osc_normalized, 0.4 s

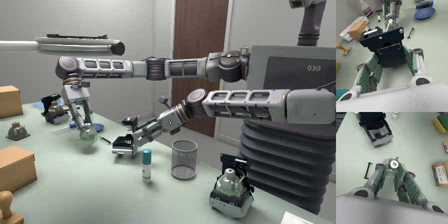R 527 -622 97, 14 58 -80, 98 -22 2, 24. L 451 -417 81, 48 -70 -53, -86 -50 -11, 65. Camera 982 40 397, -79 -52 -31, -56 83 3

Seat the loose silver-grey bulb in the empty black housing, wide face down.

[-0.278, 0.201, 0.095, 0.014, -0.075, -0.001, 1.00, -0.263, 0.067, -0.025, 0.004, -0.001, -0.234, 0.01]
